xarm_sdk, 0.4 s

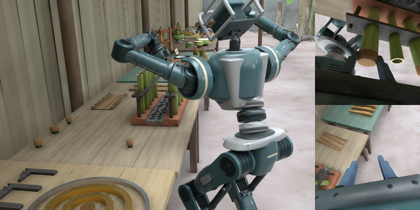R 482 -427 1139, 70 -20 -68, -21 -98 6, 50. L 351 116 1006, -37 -37 -85, 72 -69 -1, 46. Base. Camera -1023 1050 1350, 81 -50 -30, -53 -84 -5
right.set_servo_cartesian([481.9, -427.2, 1138.7, 174.8, -46.8, -8.4])
right.set_gripper_position(390)
left.set_servo_cartesian([351.4, 116.4, 1005.9, -179.0, 31.5, 46.6])
left.set_gripper_position(355)
base.move(0.0, 0.0, 0.0)

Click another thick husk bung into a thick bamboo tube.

right.set_servo_cartesian([483.3, -427.0, 1138.4, 174.7, -46.7, -8.4])
left.set_servo_cartesian([351.5, 117.3, 1004.3, -179.3, 31.5, 46.7])
left.set_gripper_position(510)
base.move(0.1, 0.0, 0.0)
